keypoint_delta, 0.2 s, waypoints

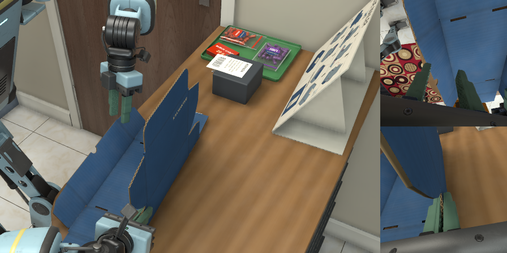R -99 861 658, 34 37 87, 93 1 -37, 3. L -176 801 911, -10 95 -28, 66 -15 -74, 40. Base. Camera 923, 0 68 73, 100 0 0

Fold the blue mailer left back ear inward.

R500501499504499499496499502 L501501499499500501499499501
